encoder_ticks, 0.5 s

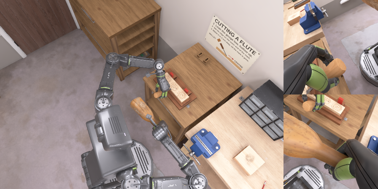R joints 82 22 -78 132 71 -88 95, 282 40 1032, -39 16 -91, 89 33 -32, 0, tips 13 49 119, 21 43 122, 6 35 117, -11 44 118, -27 46 108. L joints 80 66 -87 92 124 -72 -52, 417 272 971, -27 -6 -96, -24 97 1, 32, tips 15 -24 124, 25 -71 125, 8 -70 125, -10 -43 56, -22 -41 51. Torso joints 461. Base. Camera 107 -254 2278, 14 39 -91, 93 -37 -2
2978,2296,1161,3545,2860,1051,3128,0,13,49,119,21,43,122,6,35,117,-11,44,118,-27,46,108,2953,2796,1053,3099,3460,1234,1451,32,15,-24,124,25,-71,125,8,-70,125,-10,-43,56,-22,-41,51,461,0,0,2048

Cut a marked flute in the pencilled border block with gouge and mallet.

2967,2286,1138,3490,2812,1054,3136,0,22,78,100,16,12,100,5,35,117,-11,43,119,-26,46,108,2953,2795,1054,3097,3460,1233,1450,17,23,-70,102,21,-45,116,5,-47,114,-10,-43,55,-21,-40,52,461,0,0,2048
